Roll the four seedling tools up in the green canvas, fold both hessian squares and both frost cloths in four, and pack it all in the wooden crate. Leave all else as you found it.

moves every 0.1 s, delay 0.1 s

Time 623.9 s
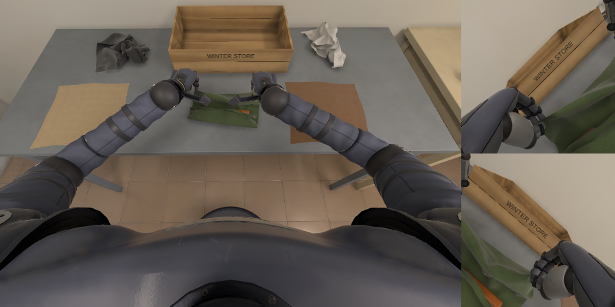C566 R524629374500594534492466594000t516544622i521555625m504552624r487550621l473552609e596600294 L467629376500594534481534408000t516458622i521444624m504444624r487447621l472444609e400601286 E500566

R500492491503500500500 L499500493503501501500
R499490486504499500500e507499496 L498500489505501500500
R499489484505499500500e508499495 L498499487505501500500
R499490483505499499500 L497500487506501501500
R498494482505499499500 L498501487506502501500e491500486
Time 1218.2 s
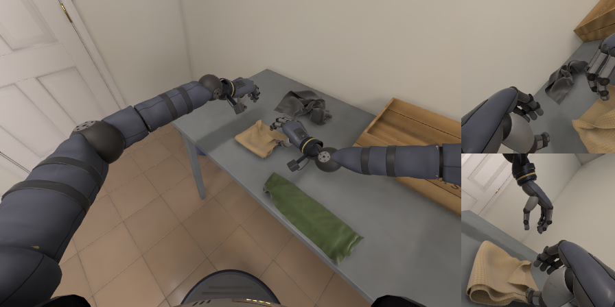C550 R544620380469574559466433566039t514520624i521574625m504574625r487575622l472576609e619556295 L519601404524589539426542447030t514476624i521431625m504431625r488430621l472429609e432567319 E500550

R493505508
R492502508
R493501507
R494500506
R495500505
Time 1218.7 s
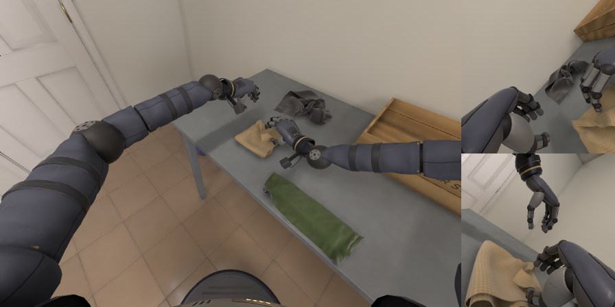C550 R540622384469574559466433566039t514520624i521574625m504574625r487575622l472576609e615557299 L519601404524589539426542447030t514476624i521431625m504431625r488430621l472429609e432567319 E500550

R496500504
R498500502
hold
hold
R499500502
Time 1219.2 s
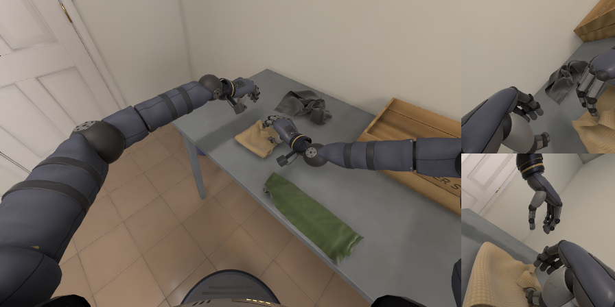C550 R538622385469574559466433566039t514520624i521574625m504574625r487575622l472576609e614558300 L519601404524589539426542447030t514476624i521431625m504431625r488430621l472429609e432567319 E500550

R498500505
R500500508
R504499509
R506497510
R508497510
